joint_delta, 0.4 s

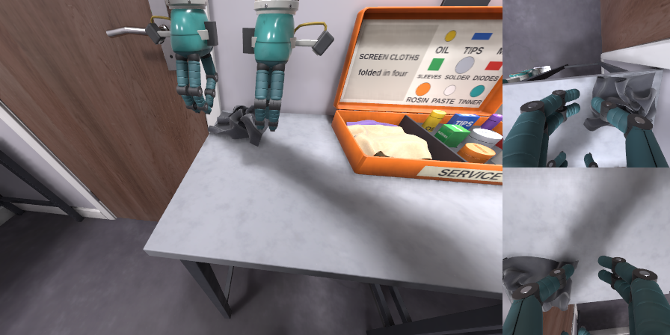R joints 111 20 -111 66 -57 64 56, 499 22 83, -5 0 -100, -100 1 5, 34, tips 0 -26 145, 12 25 147, -12 25 147. L joints 103 46 -105 80 -70 66 40, 531 157 89, -1 -1 -100, 99 -13 -1, 15, tips 0 16 144, 12 -17 145, -12 -16 146. Torso joints 484. Base. Head 8 42. Camera 191 11 227, 74 10 -67, 14 -99 0

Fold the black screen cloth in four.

R455434507402511526470500t500500500i500500500m500500500 L446420516353500504368506t500504501i500498501m500497501 B500500500
